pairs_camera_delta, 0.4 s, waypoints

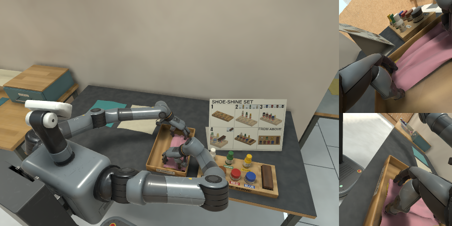R 15 277 1154, 1 74 67, -88 -31 36, 68, tips 17 3 124, 27 87 125, 6 87 125, -13 40 67. L 60 142 1307, 6 76 65, -97 -11 22, 61, tips 17 -8 124, 27 -84 125, 6 -87 125, -13 -41 66. Base. Camera 994, -3 -75 -66

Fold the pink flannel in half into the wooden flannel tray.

R: position x=+2 y=+2 z=+1 rotation rx=+0.0 ry=-0.4 rz=-0.3 grip=+5 thumb thumb_x=+0 thumb_y=-2 thumb_z=+0 index index_x=+0 index_y=+2 index_z=+0 middle middle_x=+0 middle_y=+0 middle_z=+0 ring ring_x=+0 ring_y=+0 ring_z=+0 | L: position x=+4 y=+0 z=+0 rotation rx=+0.1 ry=-0.3 rz=+0.1 grip=+9 thumb thumb_x=+0 thumb_y=+4 thumb_z=+0 index index_x=+0 index_y=-6 index_z=+0 middle middle_x=+0 middle_y=-6 middle_z=+0 ring ring_x=+0 ring_y=+0 ring_z=-1 | base forward=+0 left=+0 turn_left=+0.0
